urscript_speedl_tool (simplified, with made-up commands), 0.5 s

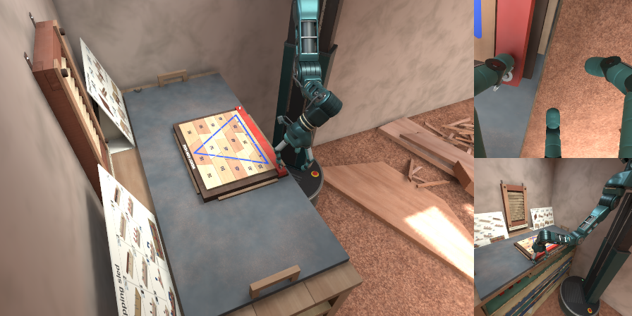R 208 793 760, -1 100 1, 99 1 14, 83, tips 0 -55 153, 41 24 153, -41 23 152. Base. Camera 872, 0 72 69, 100 -1 0

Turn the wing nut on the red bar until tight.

speedl(in_tool([0.001, -0.001, -0.001, 0.00, 0.00, 0.00]), a=5)
rq_move(142)
set_thumb([0.000, 0.011, -0.006])
set_index([0.000, 0.000, 0.000])
set_middle([0.000, 0.000, 0.000])
set_base([0.000, 0.000, 0.000])
